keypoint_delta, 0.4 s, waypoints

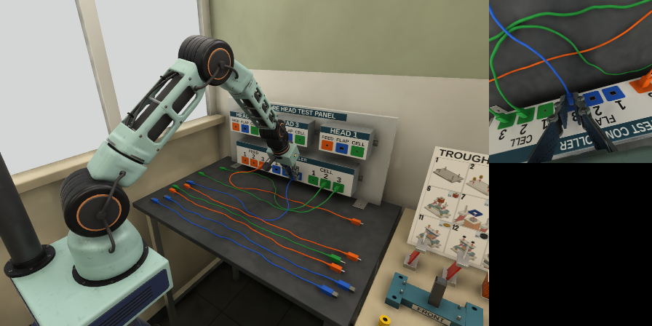R 177 493 953, 35 82 45, -79 -1 62, 13. Base. Camera 570, -1 41 91, 100 3 0

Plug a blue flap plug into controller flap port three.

R507500510492500508512500492 B500500500
